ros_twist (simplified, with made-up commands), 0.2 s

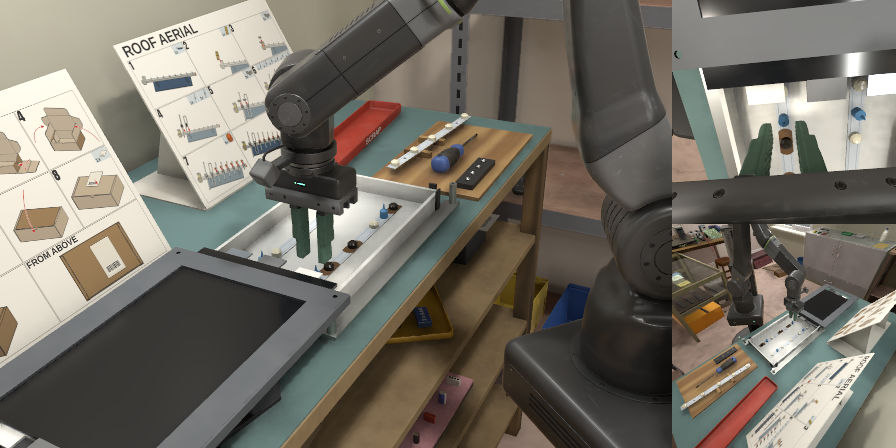R 317 330 55, 0 1 -100, 78 63 0, 22. Base. Camera -507 599 549, 83 -30 -47, -36 -93 -4

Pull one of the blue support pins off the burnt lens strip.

twist: {linear: {x: 0.000, y: -0.004, z: -0.048}, angular: {x: 0.00, y: 0.00, z: 0.00}}
gripper: {position: 0.022}
cmd_vel: {linear: {x: 0.000, y: 0.000}, angular: {z: 0.00}}
